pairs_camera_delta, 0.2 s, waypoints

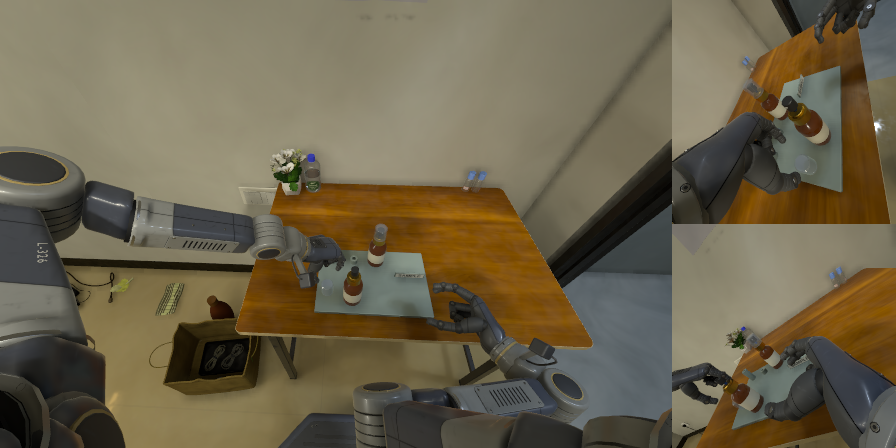R 227 183 596, -89 -10 45, 39 -68 62, 70, tips 15 4 125, 24 89 125, 6 89 125, -10 41 66, -21 39 60. L -22 126 678, 2 67 74, -85 41 -34, 33, tips 15 -13 125, 15 -79 126, 6 -44 73, -10 -40 65, -21 -39 58. Base. Camera 692, 0 -67 -74

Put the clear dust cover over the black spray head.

R: position x=+0 y=+0 z=+0 rotation rx=+0.1 ry=+0.0 rz=+0.0 thumb thumb_x=+0 thumb_y=+0 thumb_z=+0 index index_x=+0 index_y=-1 index_z=+0 middle middle_x=+0 middle_y=-1 middle_z=+0 ring ring_x=+0 ring_y=+0 ring_z=+0 little little_x=+0 little_y=+0 little_z=+0 | L: position x=-1 y=+16 z=+17 rotation rx=-0.5 ry=-1.0 rz=+0.0 grip=-3 thumb thumb_x=+0 thumb_y=-2 thumb_z=+0 index index_x=+0 index_y=+2 index_z=+0 middle middle_x=+0 middle_y=+0 middle_z=+2 ring ring_x=+0 ring_y=-1 ring_z=+2 little little_x=+0 little_y=+0 little_z=+2 | base forward=+0 left=+0 turn_left=+0.0
